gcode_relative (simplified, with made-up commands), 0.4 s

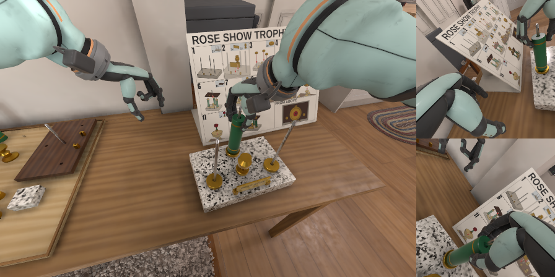R 576 -67 146, 0 1 -100, 89 45 0, 25, tips 14 18 104, 20 56 105, 5 56 105. L 602 129 159, -15 -20 -97, -85 52 3, 32, tips 13 -8 105, 13 -70 106, 6 -36 62. Base. Head 0 21. Camera 318 0 370, 68 0 -74, 0 -100 0

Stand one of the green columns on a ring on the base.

T1 G91 G1 X7.5 Y-7.0 Z60.3 A0.0 B0.0 C0.0 S42.1
T1 M100 (thumb) -0.6 -7.2 0.1
T1 M100 (index) 0.1 9.9 0.1
T1 M100 (middle) 0.0 10.3 0.0
T2 G91 G1 X-0.6 Y0.2 Z0.2 A0.0 B0.0 C0.0 S32.6
